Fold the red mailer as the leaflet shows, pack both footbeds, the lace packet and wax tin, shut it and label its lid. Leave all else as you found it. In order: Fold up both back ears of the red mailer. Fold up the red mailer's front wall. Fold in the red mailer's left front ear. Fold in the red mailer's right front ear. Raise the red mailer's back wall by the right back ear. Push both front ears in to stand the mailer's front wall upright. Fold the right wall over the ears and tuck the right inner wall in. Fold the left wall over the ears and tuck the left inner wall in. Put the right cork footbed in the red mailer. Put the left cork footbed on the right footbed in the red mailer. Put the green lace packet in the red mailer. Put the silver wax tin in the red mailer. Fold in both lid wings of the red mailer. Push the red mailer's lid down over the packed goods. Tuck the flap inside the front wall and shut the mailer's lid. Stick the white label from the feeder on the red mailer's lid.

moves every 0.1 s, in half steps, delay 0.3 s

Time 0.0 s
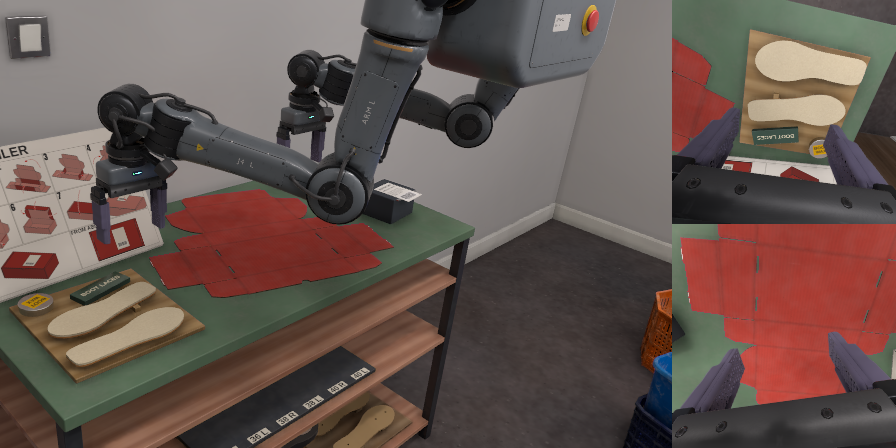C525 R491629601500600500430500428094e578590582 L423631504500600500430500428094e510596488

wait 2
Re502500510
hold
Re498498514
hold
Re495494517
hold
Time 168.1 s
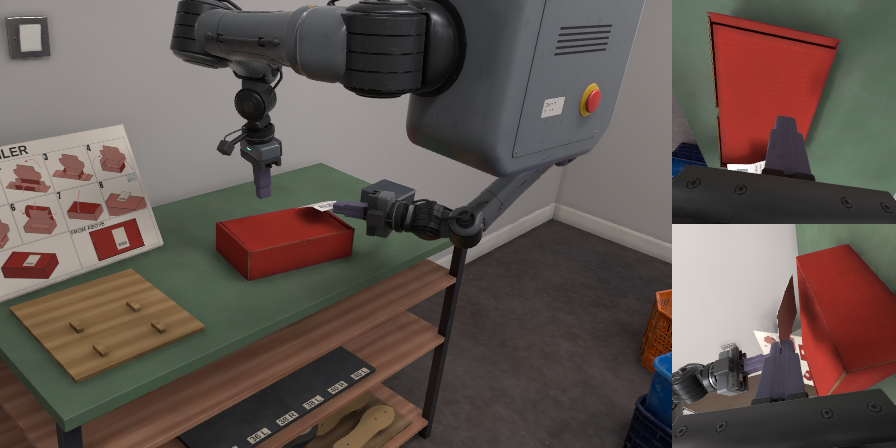C525 R511649589407508536506600493000e631597588 L473642582511599508444500583000e453545510

R487500488500502500500
hold
hold
R500514500 L519508515
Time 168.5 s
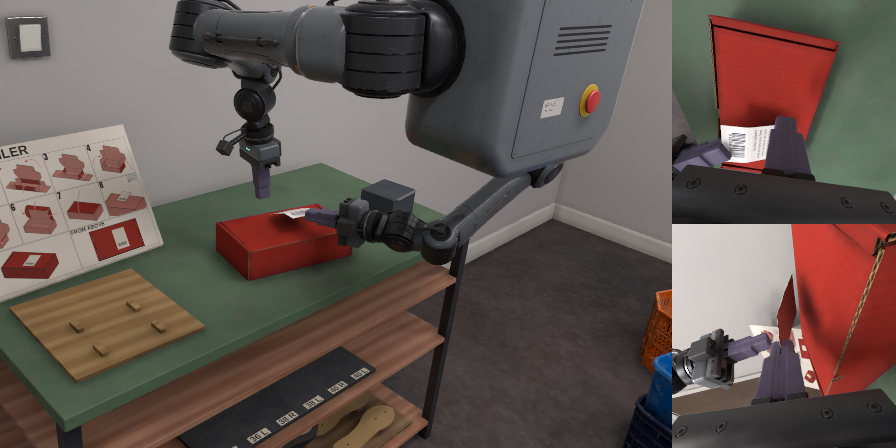C525 R498648577409508541505600492000e618607579 L472642582511599508444500583000e453545510

R499528501 L539516531
R501528501 L548524536
R503524500 L544528535
R500520497 L536538525e542520531
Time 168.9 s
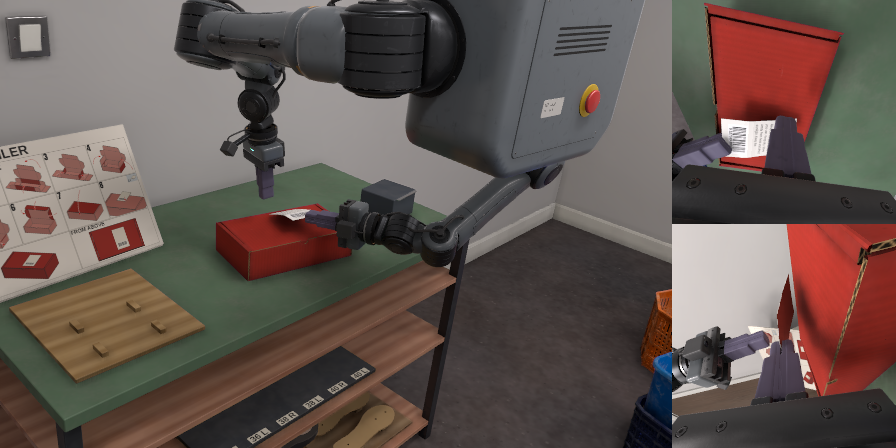C525 R498651578409508542505600492000e618607579 L476644584511599508444500583000e454546511

R500518497 L529542519e538522524
R501510499 L516528512e523516513
L504510504
hold
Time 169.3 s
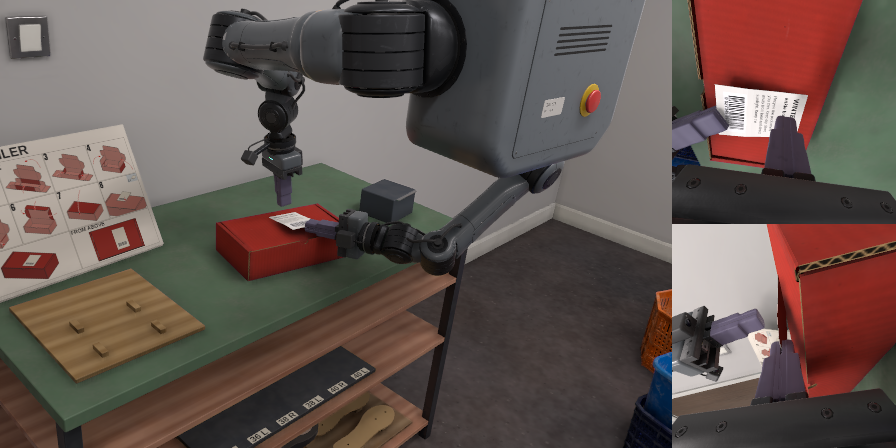C525 R498656578409508542505600493000e616609576 L485651591511599507444500583000e464550519

hold
L501518501
L501536501
L501536499
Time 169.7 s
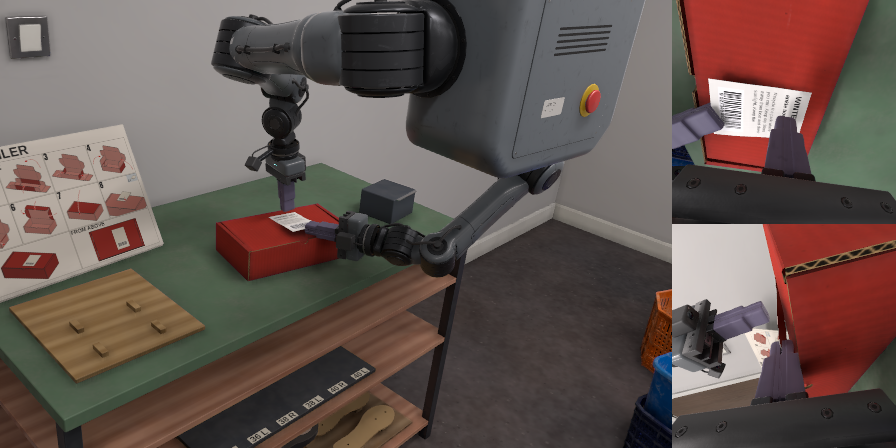C525 R498657578409508542505600493000e616609575 L486653592511599508444500583000e467552521

L499522499
L500512500
hold
R501502499
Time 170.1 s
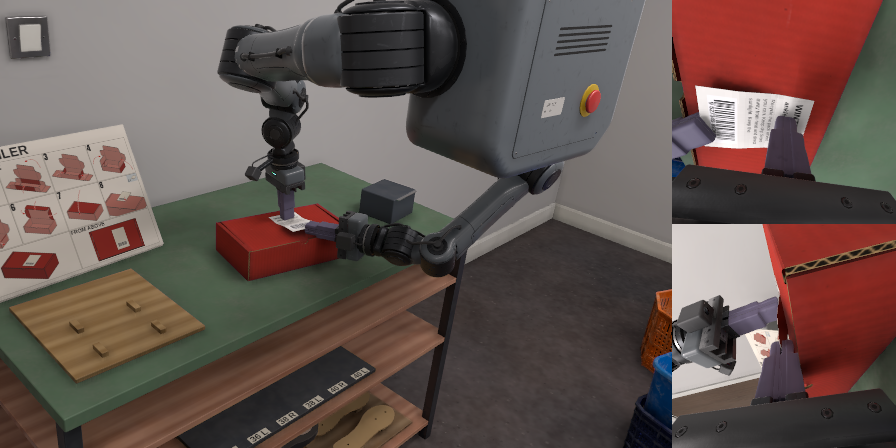C525 R498657578409508542505600492000e616609575 L486659592511599508444500583000e470556522

hold
R501502499500500500510
R501498499500500500508
R501496499500500500513
R501494499
R501492499
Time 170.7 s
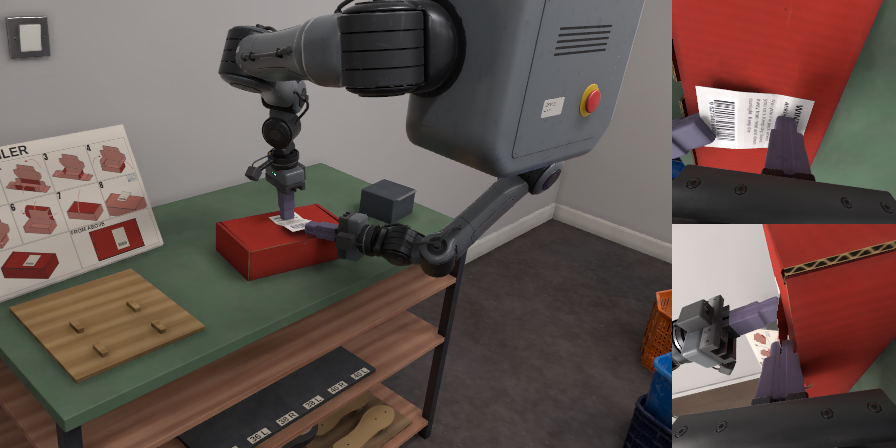C525 R498657578409508542505600493000e616609575 L486659592511599507444500583000e470556522

hold
R506502497
R519500491
R536500484
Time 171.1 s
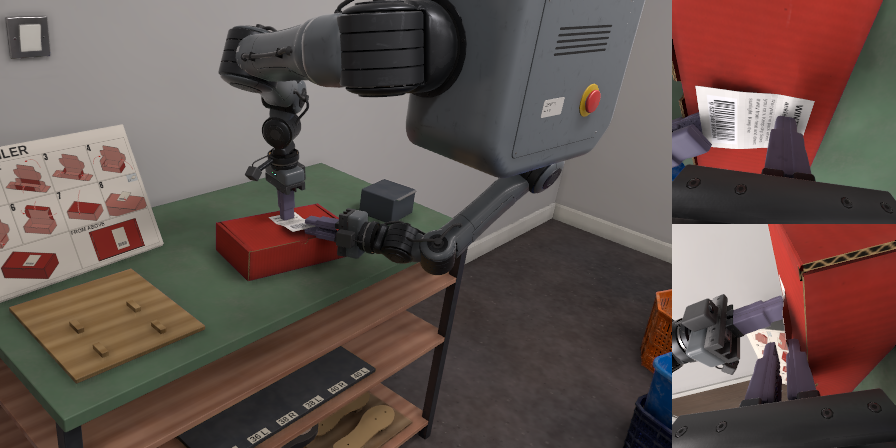C525 R498655578409508542505600493012e616609576 L486659592511599507444500583000e470556522

R545498481
R549496483500500500518
R560480488
R575464490500500500537e556472522
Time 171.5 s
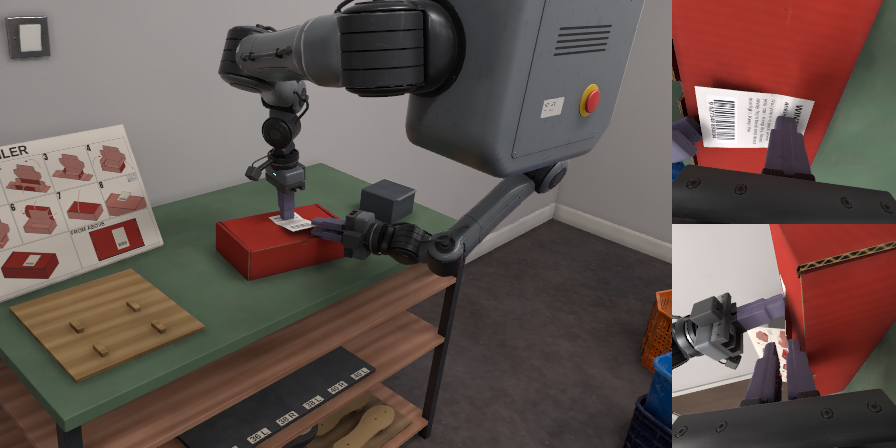C525 R503655575409508542505600493013e619609576 L486659592511599507444500583000e470556522

R583456492
R578458496
R548474498
hold
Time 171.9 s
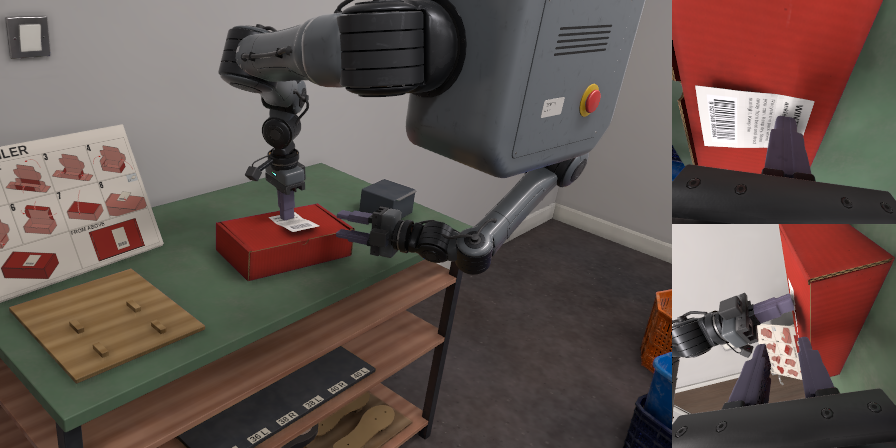C525 R518649573409508542506600492040e629605578 L486659592511599507444500583000e470556522

R499498499 L501510499501500499500
hold
hold
L507496490500500500510
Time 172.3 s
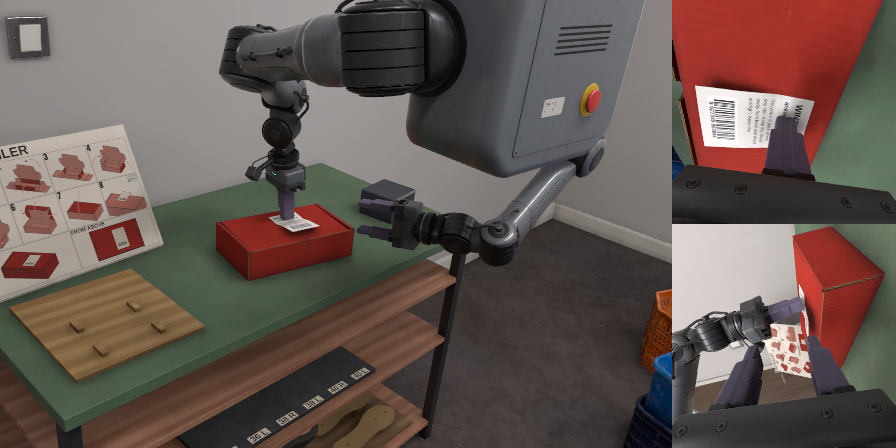C525 R526645572409508542505600493050e638600581 L486659592511599507444500583000e470556522

L516486477500500500517
L523486464
L527492456501500499524
L525502461
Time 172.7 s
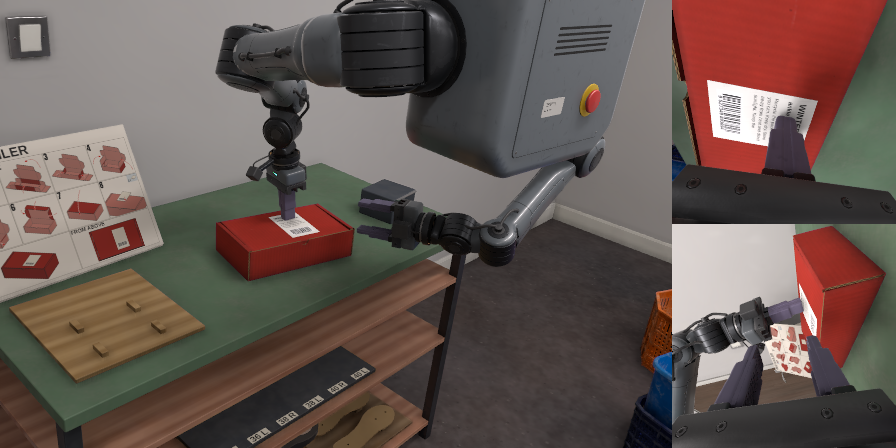C525 R526645572409508542505600493050e638600581 L488658591511599507444500583000e469556521

L520512472
L512520487
L504522496
L500514500
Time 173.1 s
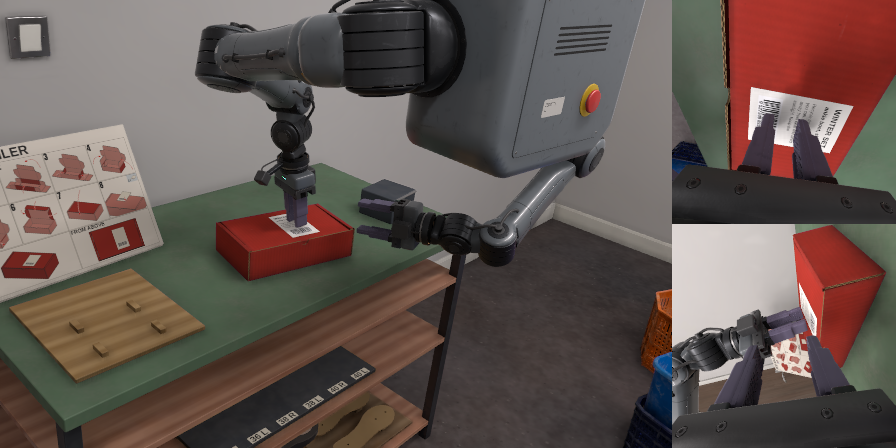C525 R526645572409508542505600493050e638600581 L493657582512599508444500583024e461555516

hold
hold
R501500501500500500540 L499486499
R501500501500500500540 L494460495499500499514e484470496
R500500500500500500540 L478442482
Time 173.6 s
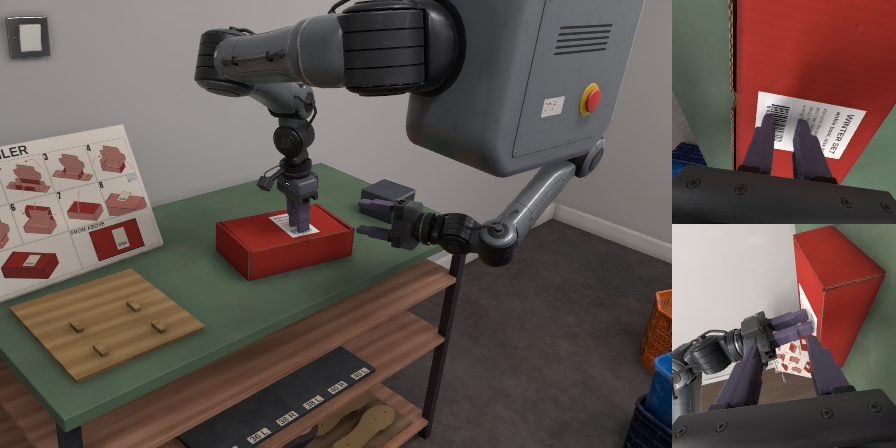C525 R526645572409508542505600493050e638600581 L494659581511599508444500583024e461557515

R499500499500500500540 L459442465500500500532
R499500499500500500540 L443452450
R499500499500500500530 L435460440500500500540
L434460442500500500531
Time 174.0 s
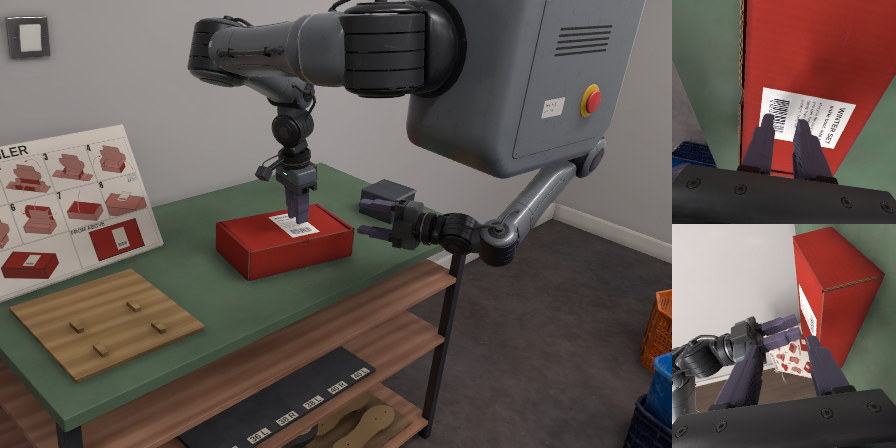C525 R526645572409508542505600493050e638600581 L492652580512599508444500583024e457552513

L433462440499500499536
L433462440e459466432
L438466443
L462478465
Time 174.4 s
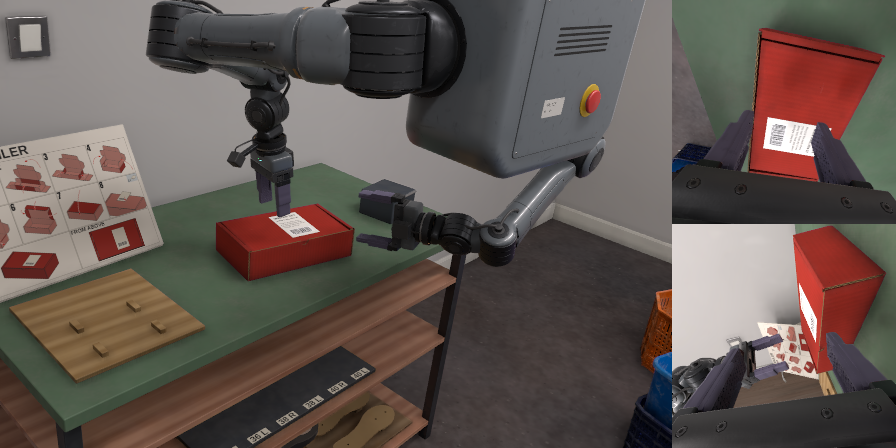C525 R526645572409508542505600493094e638600581 L478642567511599508443499582073e445545499

L488494489
hold
hold
hold
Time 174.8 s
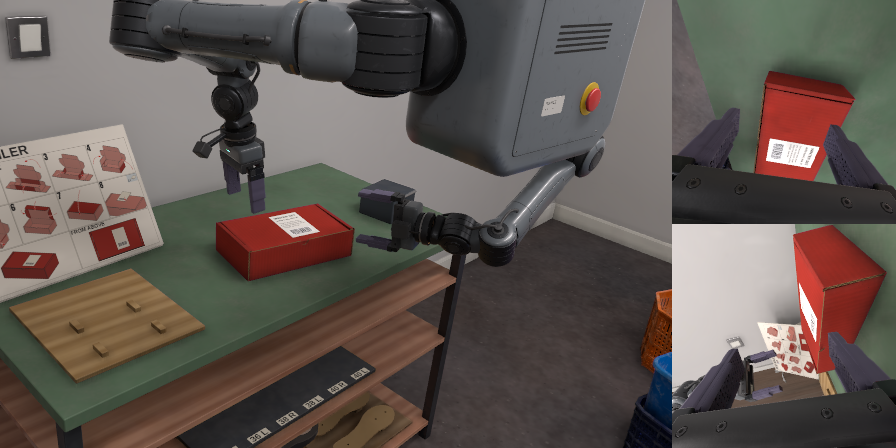C525 R526645572409508542505600493094e638600581 L465635556512599508443500582094e437539485

hold
hold
hold
hold
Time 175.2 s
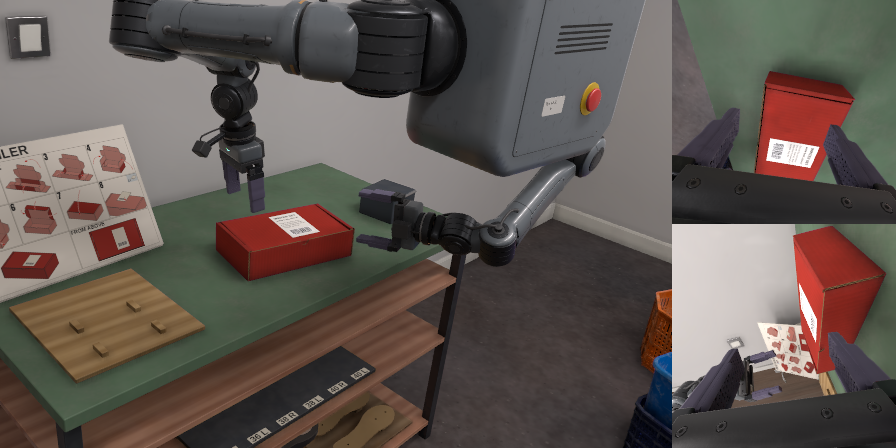C525 R526645572409508542505600493094e638600581 L466635556512599508443500582094e437539485

hold
hold
hold
hold
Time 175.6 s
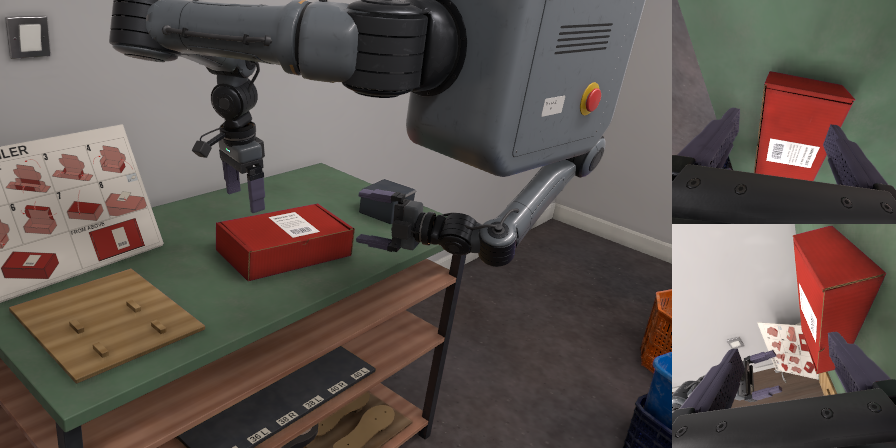C525 R526645572409508542505600493094e638600581 L466635556512599508443500582094e437539485

hold
hold
hold
hold
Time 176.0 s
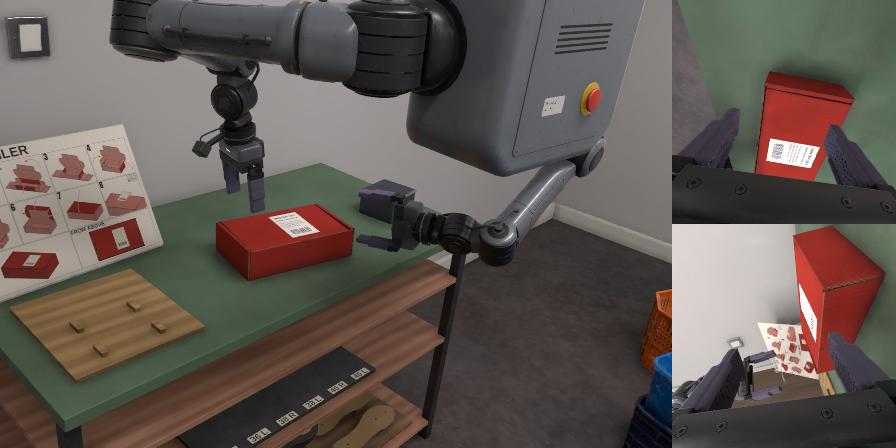C525 R526645572409508542505600493094e638600581 L466635556512599508443500582094e437539485

done
